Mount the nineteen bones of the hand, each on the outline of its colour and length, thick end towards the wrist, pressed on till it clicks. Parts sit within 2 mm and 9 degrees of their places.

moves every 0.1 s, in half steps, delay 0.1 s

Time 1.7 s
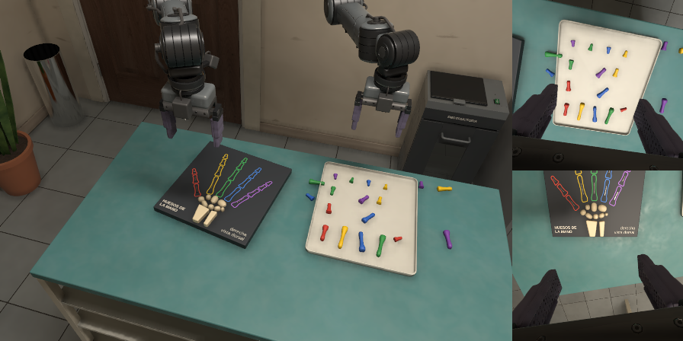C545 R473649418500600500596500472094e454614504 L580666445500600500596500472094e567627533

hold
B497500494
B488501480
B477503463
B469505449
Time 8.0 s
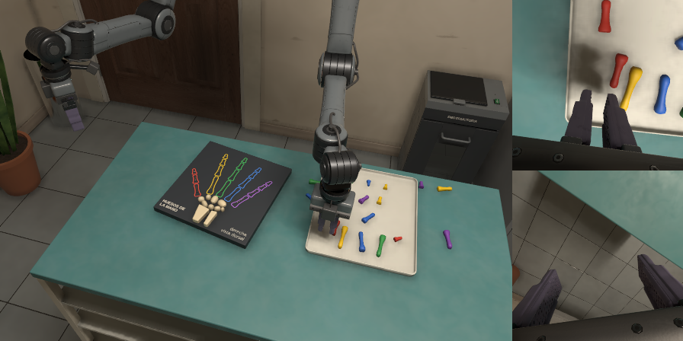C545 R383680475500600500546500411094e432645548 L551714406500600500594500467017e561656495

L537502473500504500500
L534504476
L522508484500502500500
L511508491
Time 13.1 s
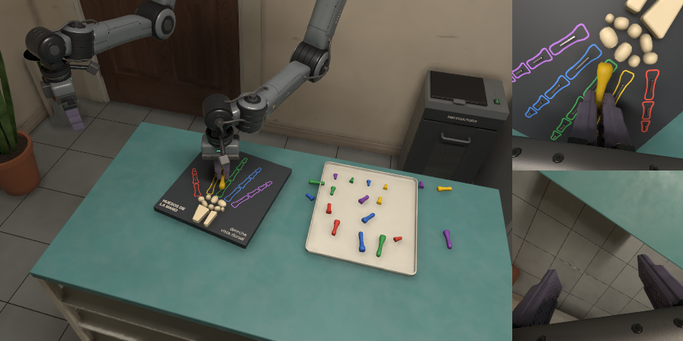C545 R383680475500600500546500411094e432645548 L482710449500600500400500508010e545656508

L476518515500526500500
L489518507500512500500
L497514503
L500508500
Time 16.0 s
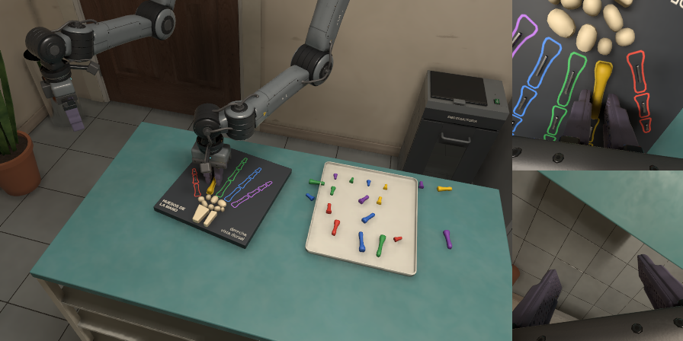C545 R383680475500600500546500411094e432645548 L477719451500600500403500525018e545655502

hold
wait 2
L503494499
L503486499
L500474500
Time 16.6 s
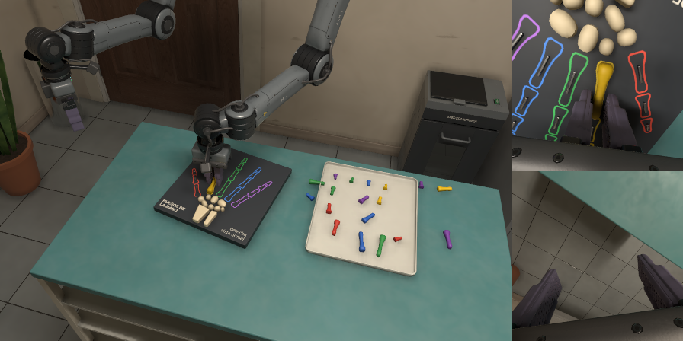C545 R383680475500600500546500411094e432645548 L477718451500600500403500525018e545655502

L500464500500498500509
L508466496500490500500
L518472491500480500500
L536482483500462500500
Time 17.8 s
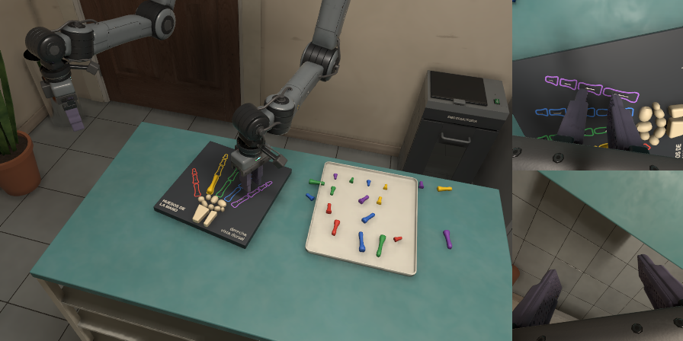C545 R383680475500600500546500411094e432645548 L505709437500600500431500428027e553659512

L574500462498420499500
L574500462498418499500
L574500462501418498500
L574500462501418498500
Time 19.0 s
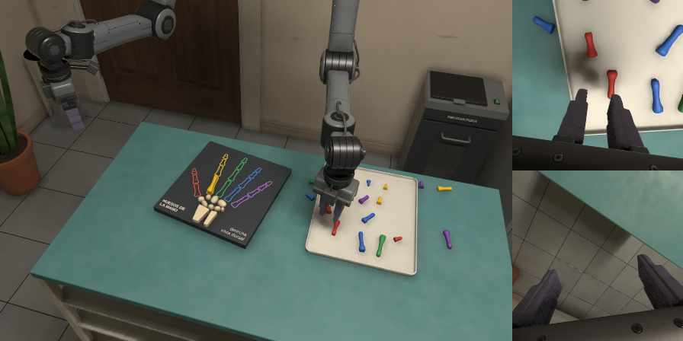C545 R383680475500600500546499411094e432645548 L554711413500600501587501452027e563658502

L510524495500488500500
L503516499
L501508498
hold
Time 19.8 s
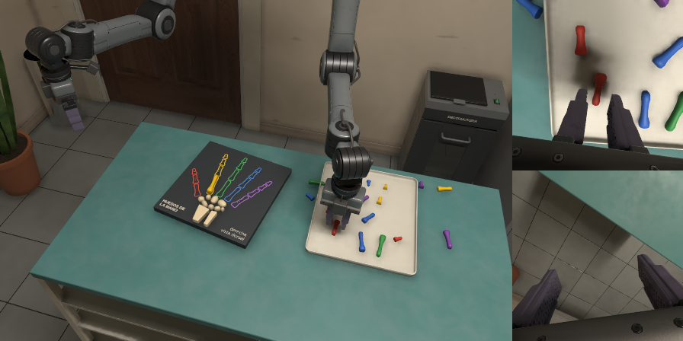C545 R383680475500600500546500411094e432645548 L558716411500600500593500463027e563657501

L498524499
L498526499
L500520500
L500514500
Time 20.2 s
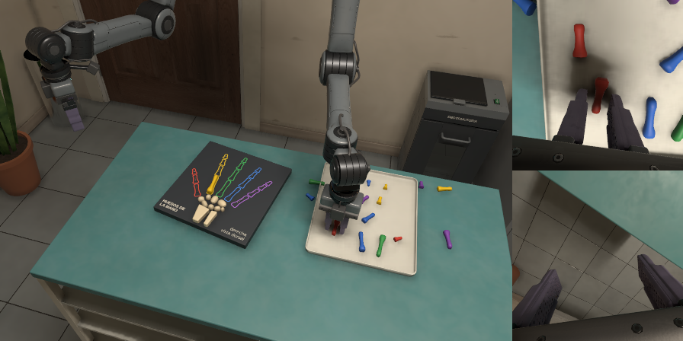C545 R383680475500600500546500411094e432645548 L557721411500600501593500464027e563657500

hold
hold
L500500500499498502473
hold
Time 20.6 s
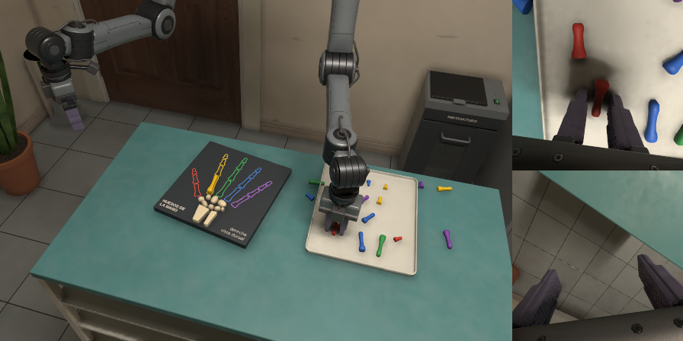C545 R383680475500600500546500411094e432645548 L557722411500600500593500464027e563657500

L500500500500500500500
hold
hold
hold
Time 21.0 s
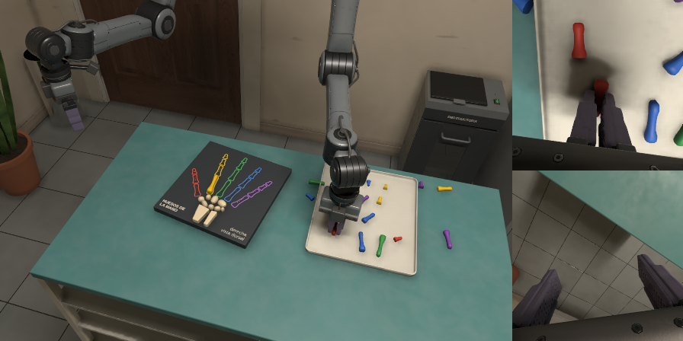C545 R383680475500600500546500411094e432645548 L557722411500600500594500465010e562657500

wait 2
L499492502
L499482502
L500470500
L498460499500502500500
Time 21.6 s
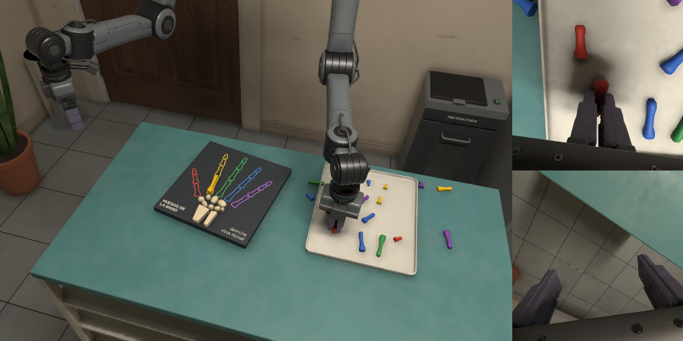C545 R383680475500600500546500411094e432645548 L557720411500600500594500465010e563657501

L486456504500512500500
L471458511500524500500
L449470520500540500500
L427482528500558500500
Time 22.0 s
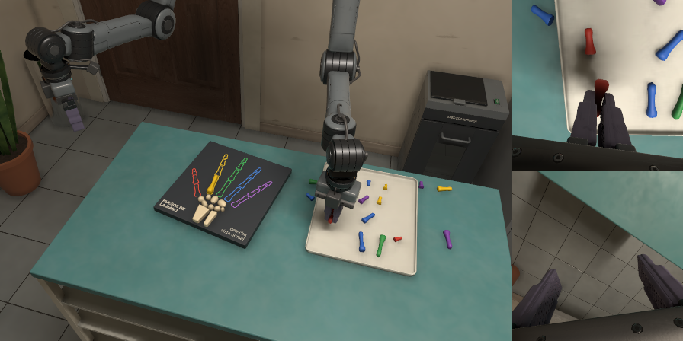C545 R383680475500600500546500411094e432645548 L553710413500600500588500452010e564658502

L408492534500574500500
L396498538500584500500
L391500540500588500500
L388500542502588501500
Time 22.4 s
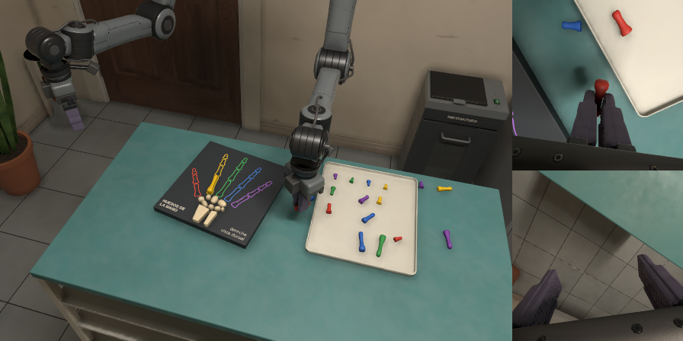C545 R383680475500600500546500411094e432645548 L532709420501600500547499411010e560658506

L389500540502588501500
L389500540499588502500
L391498540499588502500
L391500540502588501500
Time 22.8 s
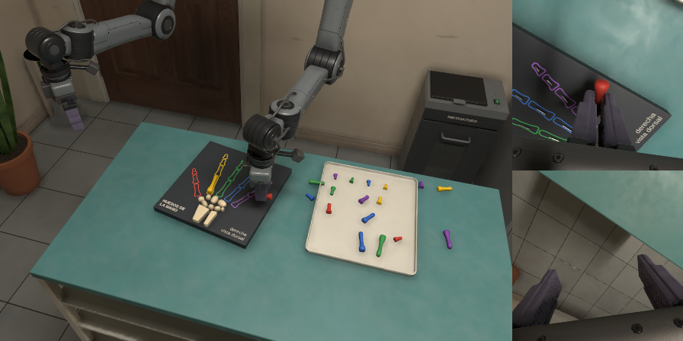C545 R383680475500600500546500411094e432645548 L507709429500600499479500402010e554658506

L389500540502588501500
L391500540499586502500
L395500540499584502500
L402502538502580501500
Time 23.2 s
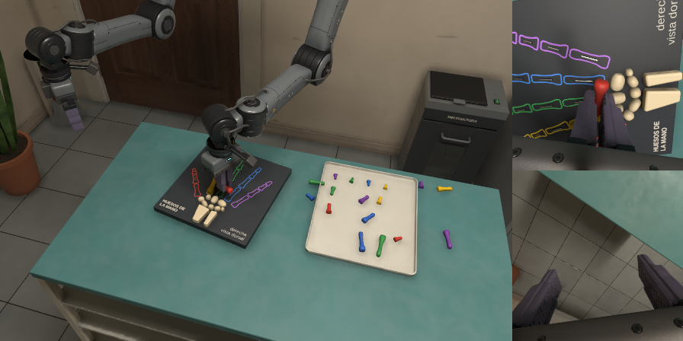C545 R383680475500600500546500411094e432645548 L482709438500600500422500437010e545655502

L418506529502564501500
L440512521500546500500
L468518512500528500500e489492490
L487520506499514502500e499498497
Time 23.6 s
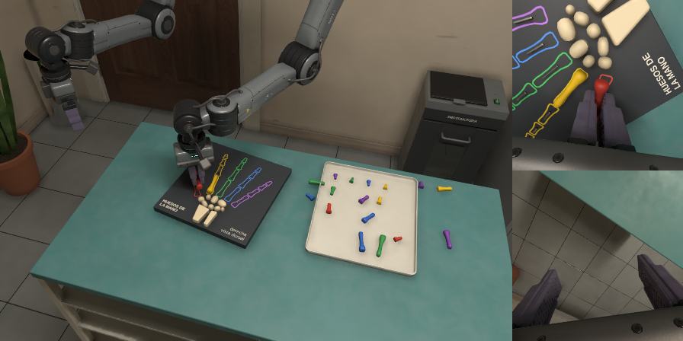C545 R383680475500600500546500411094e432645548 L466711444501600500403501477010e536651496

L495514502
L498506499500500500500
hold
L500502500
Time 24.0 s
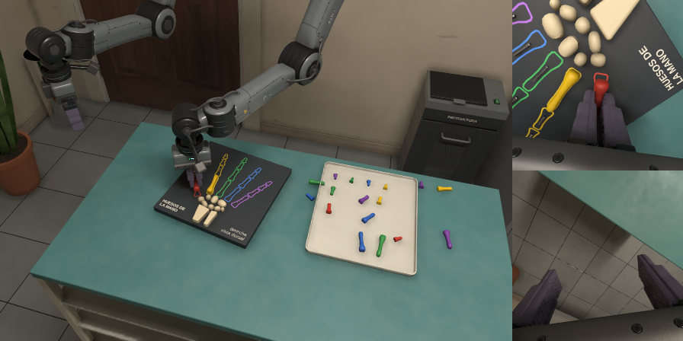C545 R383680475500600500546500411094e432645548 L465713445500600500402500481010e536650495

hold
hold
L500504500
L502510501
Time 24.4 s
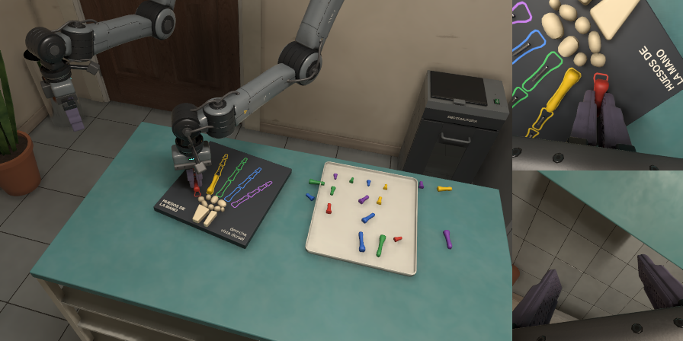C545 R383680475500600500546500411094e432645548 L465714445500600500402500481010e536650495

L503514499
L500514500
L500510500
L500508500
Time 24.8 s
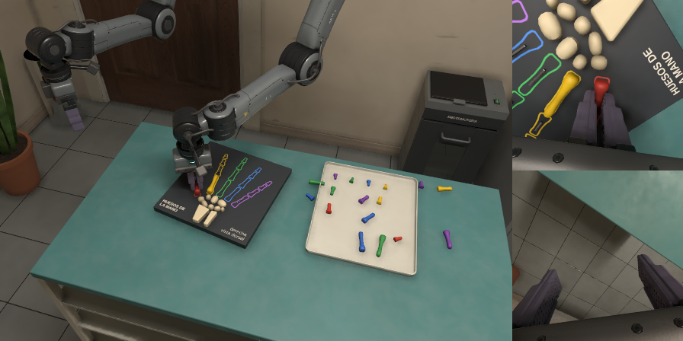C545 R383680475500600500546500411094e432645548 L465717445500600500402500481010e536650494

L500508500
L500506500
L502504501
hold
hold
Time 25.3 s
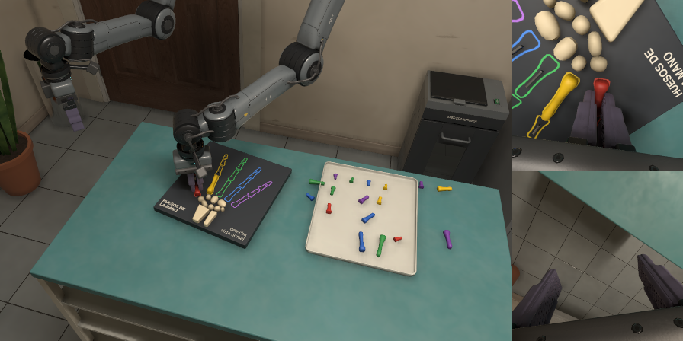C545 R383680475500600500546500411094e432645548 L465718444500600500402500481010e537650494

L503510503
L505516504
L506522506
L510524508
L510526508
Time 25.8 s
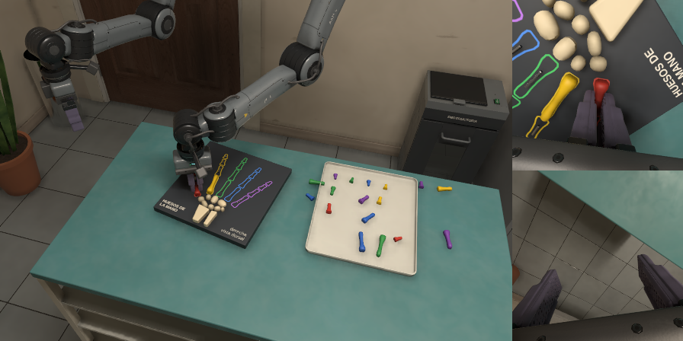C545 R383680475500600500546499411094e432645548 L465718445500600499402500481010e537650494

hold
L507516505
L502504501503500499510
L502502501501500498508
L500502500500500500500
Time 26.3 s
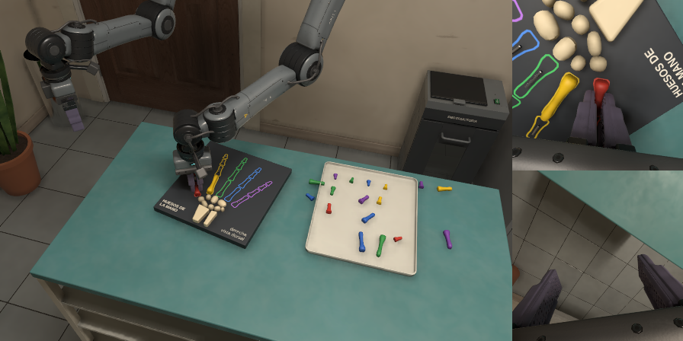C545 R383680475500600500546500411094e432645548 L465718445500600500402500481010e537650494

hold
hold
hold
hold
hold
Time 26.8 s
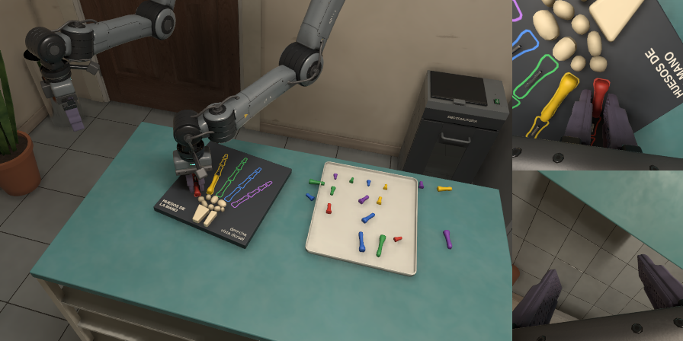C545 R383680475500600500546500411094e432645548 L465719445500600500402500481018e537650494

L500492500
L500484500
L500474500
L504466499500500500509
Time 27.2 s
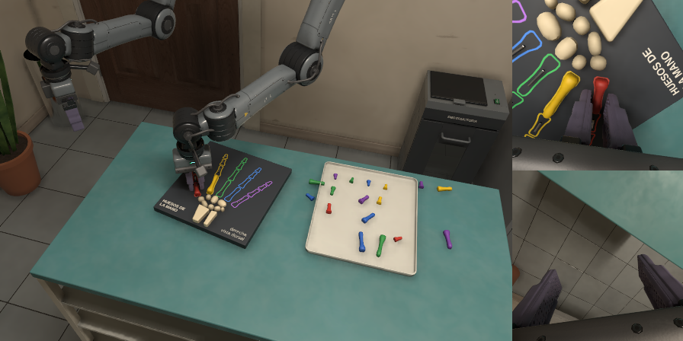C545 R383680475500600500546500411094e432645548 L465716444500600500402500481018e536650494

L515466494500502500500
L529472489500504500500
L552484478500508500500
L574494469501510498500
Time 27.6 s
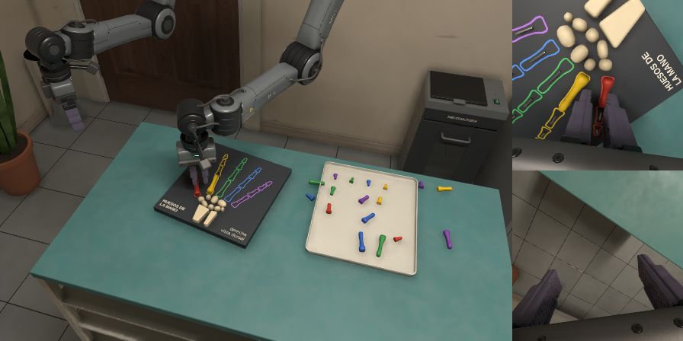C545 R383680475500600500546500411094e432645548 L469709443499600500401499483018e537651497

L594498461501512498500
L606500456500516500500
L611502456500516500500
L611502454500516500500
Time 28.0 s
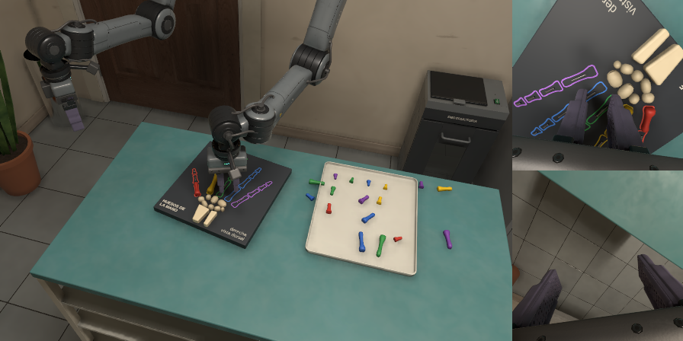C545 R383680475500600500546499411094e432645548 L491709434500600500400500494027e543654501

L611500454500516500500
L611500454501516498500
L611500454499516497500
L611500454498516499500
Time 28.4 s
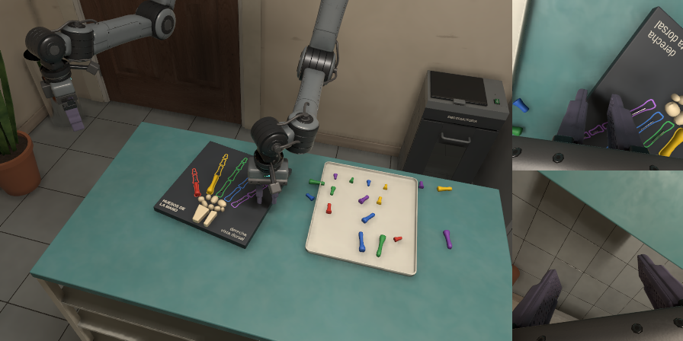C545 R383680475500600500546499411094e432645548 L516709424500600500400500506027e548656501

L611500454500516500500
L611500454501516498500
L611500454501516498500
L611500454500516500500
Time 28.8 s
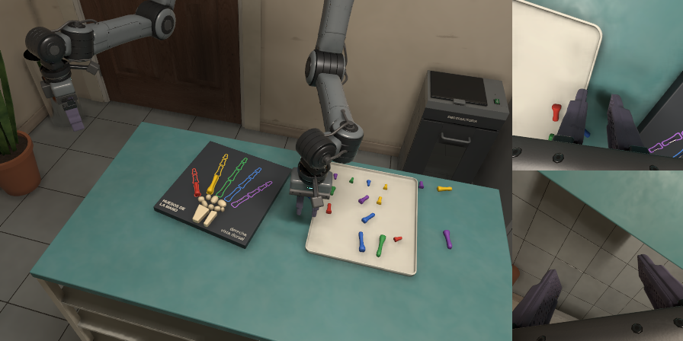C545 R383680475500600500546499411094e432645548 L541709414500600500402500519027e553655495

L611498454500516500500
L611498454498516499500e556486460
L608502457498514499500e566482462
L600508461500514500500e573476460
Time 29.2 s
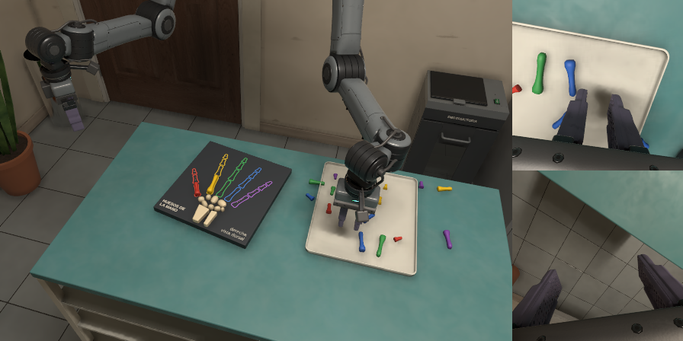C545 R383680475500600500546499411094e432645548 L566709404500600500405500531027e564652486

L582514465500512500500
L560520474500508500500
L534524487500504500500
L515524494498502499500
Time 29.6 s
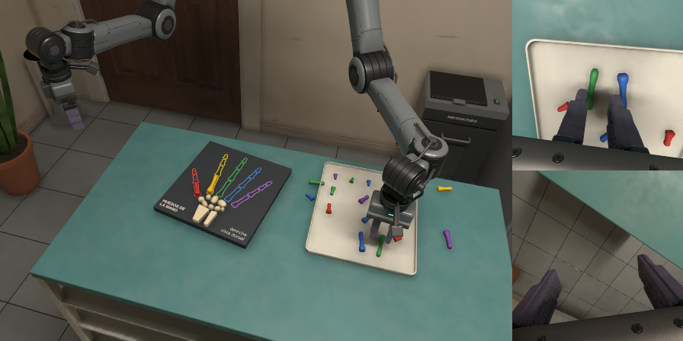C545 R383680475500600500546499411094e432645548 L583712397500600501408499538027e579646478

L504518499e522492499
L502510501e515492494
hold
hold
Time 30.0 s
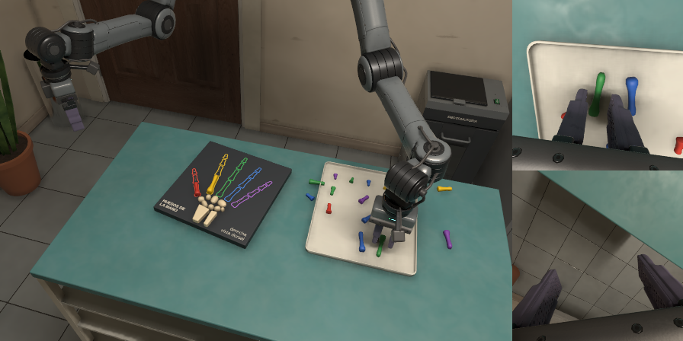C545 R383680475500600500546500411094e432645548 L584716397500600500408500539027e584644477

hold
hold
L498508499
L498518499
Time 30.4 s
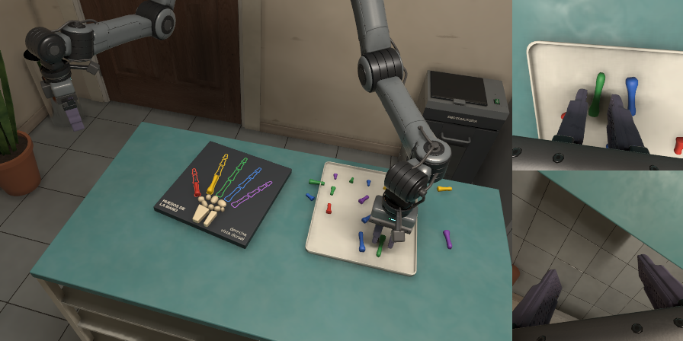C545 R383680475500600500546500411094e432645548 L584716397500600500408500539027e584644477

L500526500
L500528500
L500520500e513492494
L500512500e511492491
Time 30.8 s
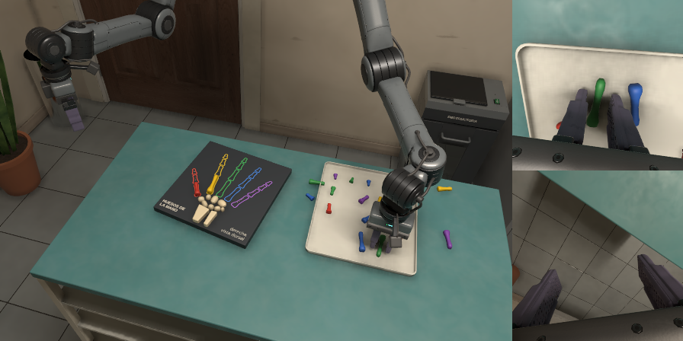C545 R383680475500600500546500411094e432645548 L584721397500600500408500539027e586644477

hold
L500502500
hold
L500500500500500500473
hold
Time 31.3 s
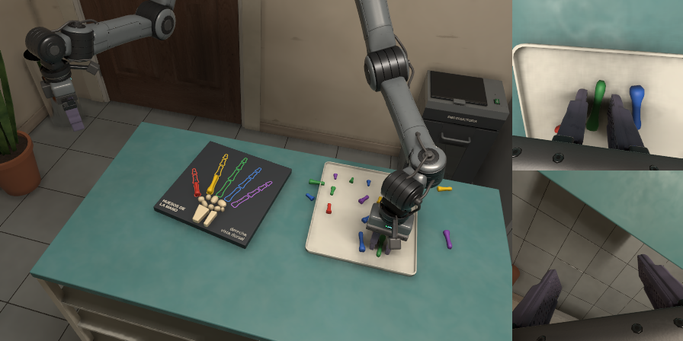C545 R383680475500600500546500411094e432645548 L584722397500600500408500539027e588643476

hold
hold
hold
hold
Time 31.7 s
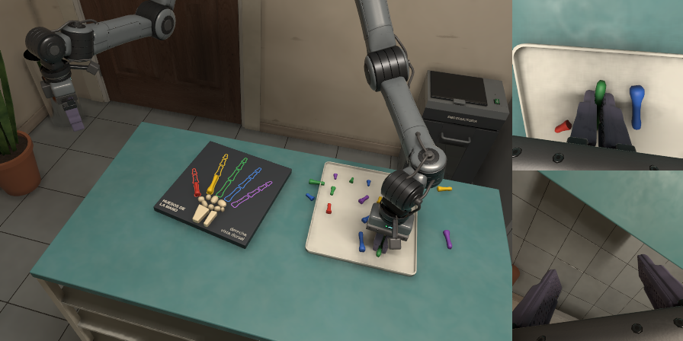C545 R383680475500600500546500411094e432645548 L584722397500600500408500539010e588643476

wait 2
L500492500
L500482500
L500470500
L497462501
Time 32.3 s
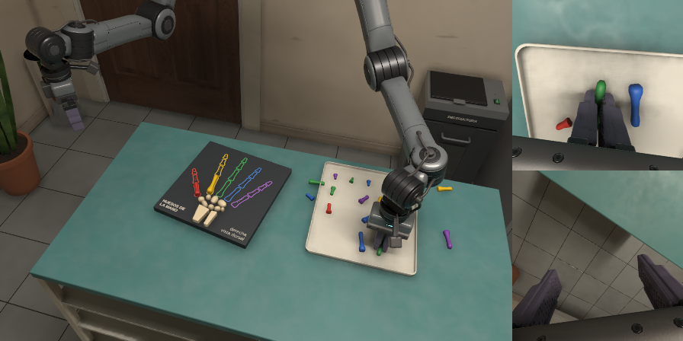C545 R383680475500600500546500411094e432645548 L584720397500600500408500539009e588643476

L488456504502490501500
L475458510502478501500e451518508
L454470522500462500500e424534531
L435482535501444498500e412540546
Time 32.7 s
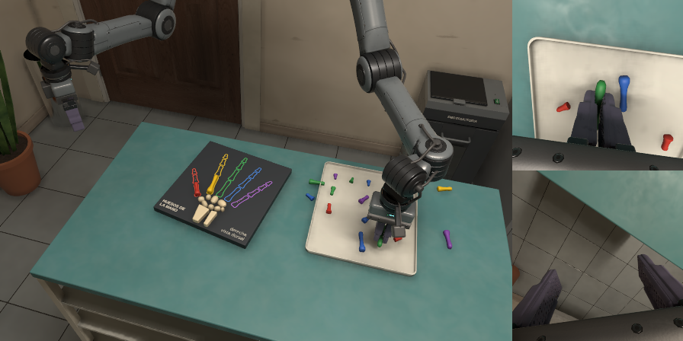C545 R383680475500600500546499411094e432645548 L581711397499600500405500531009e581645477

L422492543503430499500e417536556
L412498546502422501500e432532563
L408500546500418500500e447528566
L405502548500416500500
